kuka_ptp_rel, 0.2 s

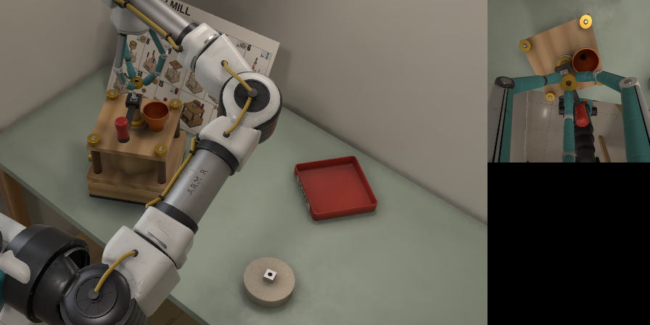R joints 113 7 -78 88 106 -104 -158, 561 112 300, 0 0 -100, -47 -88 0, 22, tips 0 -18 199, 16 8 199, -14 8 198. Torso joints 259. Camera -316 -581 1272, 61 29 -74, 50 -86 7

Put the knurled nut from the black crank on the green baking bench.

PTP_REL {A1 2.74, A2 4.68, A3 0.16, A4 1.09, A5 2.91, A6 -1.58, A7 0.03}
GRIP(7.3)
SET_thumb({thumb_x 0.0, thumb_y -4.5, thumb_z 1.8})
SET_index({index_x 4.7, index_y 2.6, index_z 2.9})
SET_middle({middle_x -5.8, middle_y 2.5, middle_z 2.4})
SET_torso({t1 -3.1})
